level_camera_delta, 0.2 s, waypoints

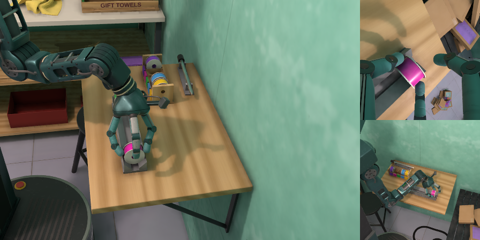R -64 705 710, 13 83 -54, -75 -28 -60, 58, tips 0 -39 153, 29 17 153, -33 19 153. Base. Camera 1610, 5 64 77, 100 -8 0

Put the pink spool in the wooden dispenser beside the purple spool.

R500500500500500500493t500505499i497498498m506497498 B500500500
